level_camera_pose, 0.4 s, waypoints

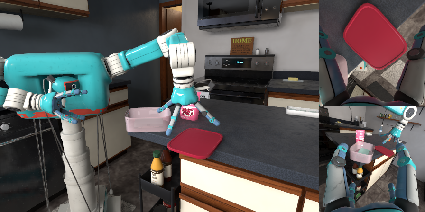R -299 182 674, 98 15 12, 2 54 -84, 126, tips 0 -73 123, 73 0 123, 0 73 123, -73 0 123. L 82 217 579, 9 98 18, 82 3 -57, 126, tips 0 103 101, 104 0 100, 0 -104 100, -104 0 100. Camera 299, -1 27 96, 100 2 0
R425545419598515512502554416126t500500500i500500500m500500500r500500500 L521554395509598518582503443126t500500500i500500500m500500500r500500500

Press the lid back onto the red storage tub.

Rt500501500 L525561390511598518583501444126t500501498i501500499m500499499r499500498
